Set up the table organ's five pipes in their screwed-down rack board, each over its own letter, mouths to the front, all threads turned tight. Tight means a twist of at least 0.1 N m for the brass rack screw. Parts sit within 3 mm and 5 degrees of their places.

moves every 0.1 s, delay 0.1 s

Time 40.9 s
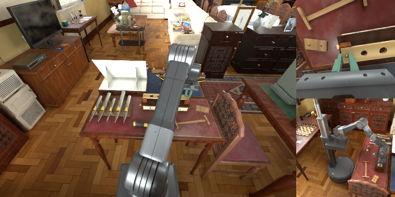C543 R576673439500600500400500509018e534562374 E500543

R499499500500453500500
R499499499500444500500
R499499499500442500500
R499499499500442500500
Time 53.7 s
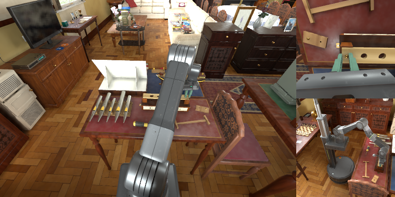C543 R576673439500600500403500474018e534562374 E500543

R499499498500442500500
R499499498500442500500
R499499499500442500500
R499499500500442500500
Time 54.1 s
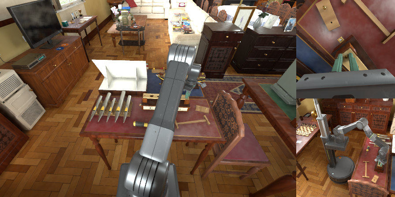C543 R576673439500600500459500409018e534562374 E500543

R499499500500442500500
R499500499500442500500
R499499499500442500500
R499499499500442499500
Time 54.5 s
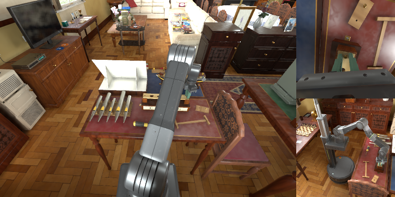C543 R575673439500600500546500411018e534562374 E500543

R500499499500442499500
R499500499500442500500
R499500499500442500500
R499499499500442500500
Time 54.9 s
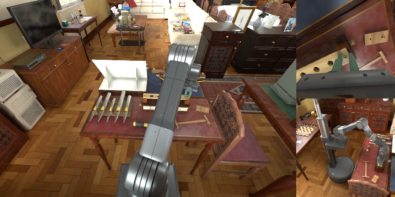C543 R575673439500600500598500480018e534562374 E500543

R499499499499442500500
R500499499500443500500
R499499499500442500500
R499500499500442500500
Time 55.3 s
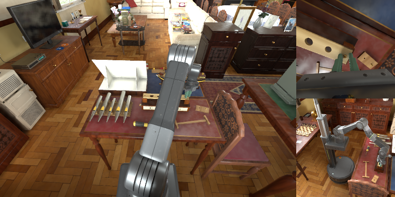C543 R576673439500600500577500563018e534562374 E500543

R499499499500442500500
R499499499500442500500
R499499499500442500500
R499499499500442500500
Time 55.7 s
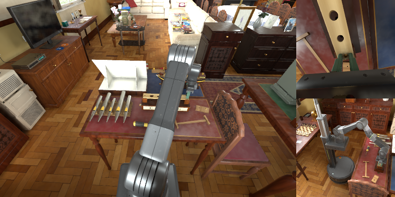C543 R576673439500600499499501600018e534562374 E500543

R499500499501442500500
R499500499501442500500
R499499499500446500482
R499499500500467500500
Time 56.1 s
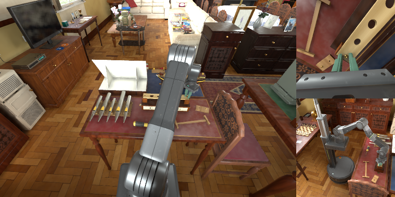C543 R576673439500600500423500564018e534562374 E500543

R499500500500489500500
hold
hold
hold
hold
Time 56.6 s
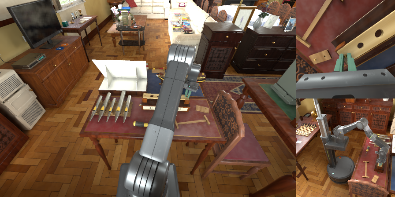C543 R575673439500600500417500556009e534562374 E500543

hold
R500499498500525500500
R500499498500550500500
R500500498500557500500
R500500499500558499500
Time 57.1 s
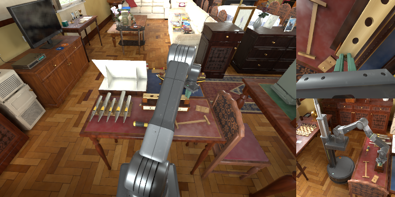C543 R575673439500600500463500593010e534562374 E500543

R500500499500558500500
R500500499500558500500
R500500499500558500500
R500500499500558499500
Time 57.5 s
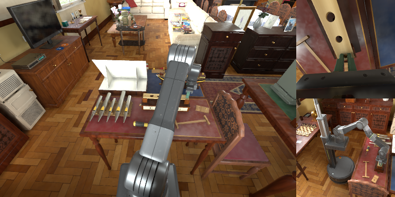C543 R576673439500600500549500587010e534562374 E500543

R500500500500558499500
R500500500500558500500
R500500500501558500500
R500500500501558500500
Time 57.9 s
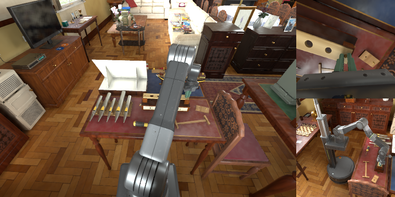C543 R575673439500600500599500516010e534562374 E500543

R500500500500558500500
R501500500500558499500
R501500500500558499500
R501500500501558499500
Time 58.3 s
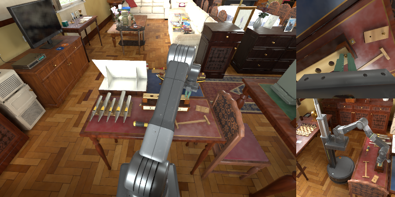C543 R575673439500600499575500434010e534562375 E500543

R501500500501558499500
R501500500501558499500
R501500499500558500500
R501500499500558500500
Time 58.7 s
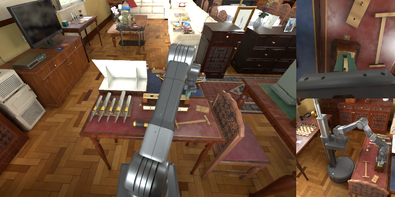C543 R575673439500600500495500400010e534562374 E500543

R502500499500558499500
R502501499500558499500
R501501499500558499500
R501501498500558499500
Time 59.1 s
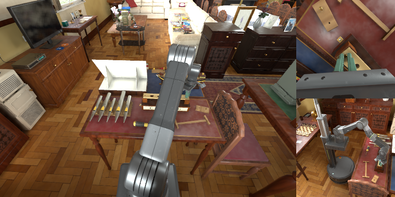C543 R575673439500600500419500441010e534562374 E500543

R501501498500558499500
R501501498500554499512
R501501498500533499500
R501501498500511500500
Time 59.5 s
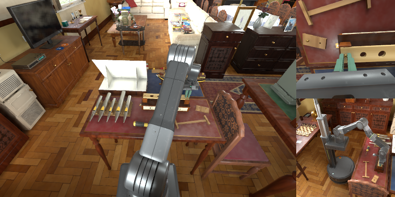C543 R575673439500600500400500509010e534562374 E500543

hold
hold
hold
hold
hold
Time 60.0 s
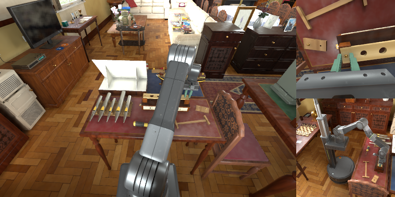C543 R576673439500600500401500511021e534562374 E500543

R501496498500500500506
R503491498500499500500
R507484497500493499500
R513481495500486499500
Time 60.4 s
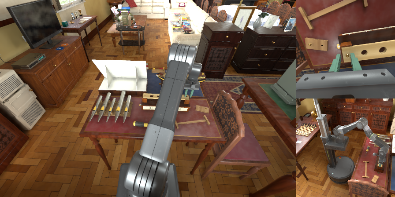C543 R577670439500600500400500507027e535561373 E500543

R522483493500475500500
R529487492500464500500
R534493491500456500500
R536497490500450500500
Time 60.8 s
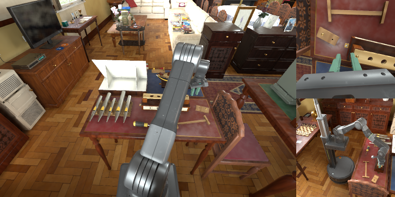C543 R590664436500600500410500457027e541561370 E500543

R537500489500448500500
R535502489500450500500
R531509490500457500500
R526517492500465499500
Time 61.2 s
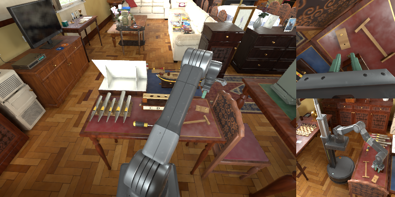C543 R605666431500600500462500407027e550566369 E500543

R520527494500476499500
R514533495500484500500
R510533496500489500500
R507529497500493500500
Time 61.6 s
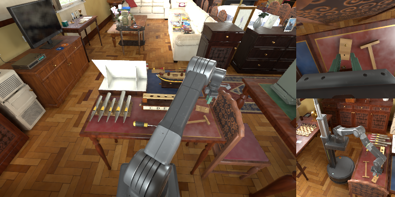C543 R613680429500600500490500400027e556577371 E500543

R505521498500496499500
R503513498500498499500
R501505498501499500500
hold
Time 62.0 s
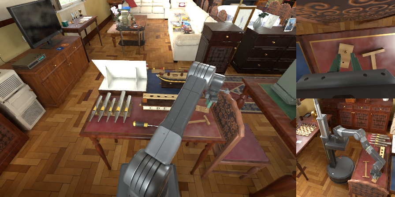C543 R615687429500600500495500400027e558581372 E500543

hold
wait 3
R499499500
R498498500
hold
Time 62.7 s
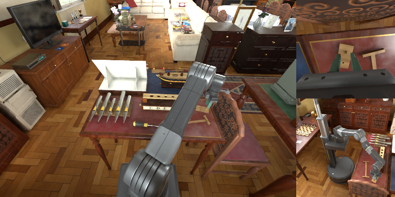C543 R614687429500600500495500400027e558581372 E500543

hold
hold
R500504499
R500509499
R500514499
